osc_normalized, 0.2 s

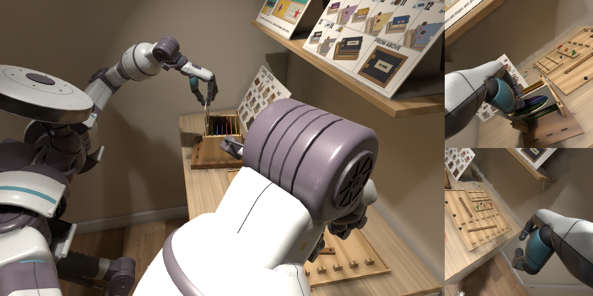R 685 -451 384, 0 1 -100, 87 50 0, 12, tips 24 35 133, 26 81 135, 9 54 93. L 588 398 264, 10 -4 -99, -99 12 -10, 0, tips 22 -46 153, 30 -64 155, 5 -65 154. Base. Camera 501 -715 746, 11 83 -54, 99 -16 -5

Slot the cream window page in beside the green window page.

[0.000, 0.000, 0.000, 0.000, 0.000, 0.000, 0.79, 0.000, 0.000, 0.000, 0.000, 0.000, 0.000, 0.000, 0.000, 0.000, -0.001, -0.017, -0.023, 0.038, -0.006, 0.000, 1.00, 0.000, 0.000, 0.000, 0.000, 0.000, 0.000, 0.000, 0.000, 0.000, 0.000, 0.000, 0.000]
